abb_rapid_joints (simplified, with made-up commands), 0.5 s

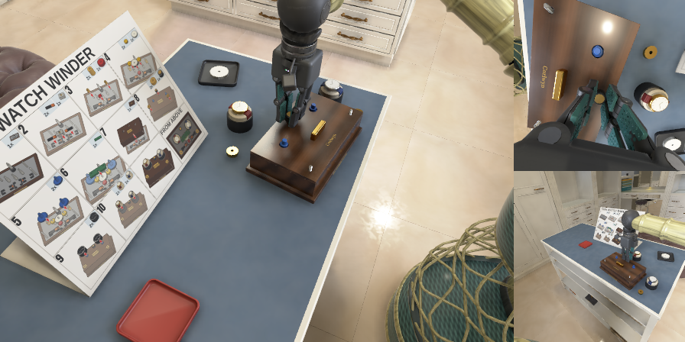R joints 119 41 78 103 113 92 0, 706 -133 90, 0 1 -100, 87 -49 0, 17. Torso joints 406. Base. Camera 768 517 653, 0 -65 -76, -100 -4 3
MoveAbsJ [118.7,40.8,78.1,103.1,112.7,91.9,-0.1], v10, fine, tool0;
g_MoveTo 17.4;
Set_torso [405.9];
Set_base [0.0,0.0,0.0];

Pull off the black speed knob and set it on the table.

MoveAbsJ [119.3,40.7,78.4,102.6,113.2,92.5,-0.3], v20, fine, tool0;
g_MoveTo 7.3;
